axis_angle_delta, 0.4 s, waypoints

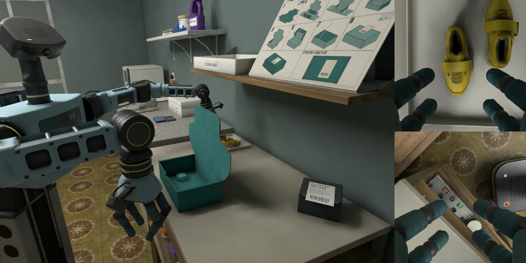R 464 -272 1042, 0 0 -100, -99 17 0, 25, tips 19 -21 131, 19 21 131, -19 21 131, -19 -21 131. L 546 583 972, 22 12 -97, 49 -87 0, 51, tips 19 34 131, 19 -34 131, -19 -33 131, -19 33 131. Base. Camera 649 -687 1403, -14 94 -33, 99 14 -4

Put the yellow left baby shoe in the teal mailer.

right position: 0.2 0.0 -0.1; rotation: 0.86 0.50 -0.08 0.1; gripper: 2.6; thumb: 0.0 0.0 0.0; index: 0.0 0.0 0.0; middle: 0.0 0.1 0.0; ring: 0.0 0.0 0.0
left position: 2.3 1.7 -5.4; rotation: 0.17 -0.15 0.97 2.1; gripper: 5.1; thumb: 0.0 0.0 0.0; index: 0.0 0.0 0.0; middle: 0.0 0.0 0.0; ring: 0.0 0.0 0.0
base: 0.0 0.0 0.0
